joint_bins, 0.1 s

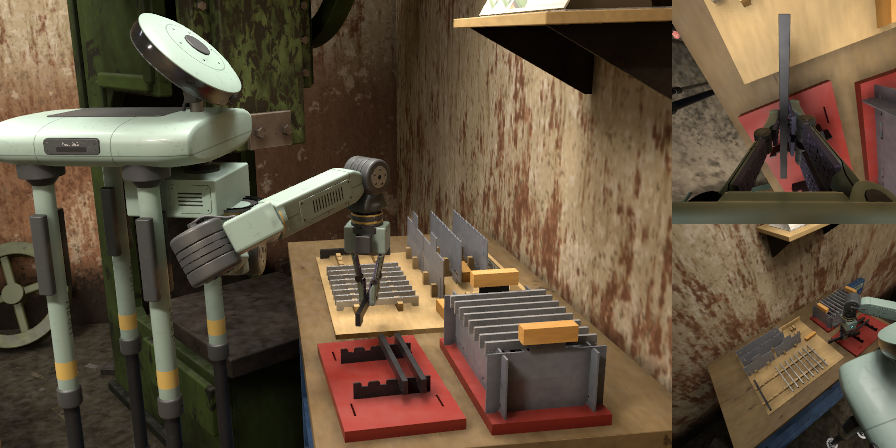R joints 83 104 -62 132 -60 100 -33, 524 -64 118, 0 1 -100, 100 -2 -1, 10. Torso joints 612. Base. Camera 775 -1408 630, -22 94 -26, 98 22 -3

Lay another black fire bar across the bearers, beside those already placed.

136 127 123 122 123 127 102 0 129 128 128 128
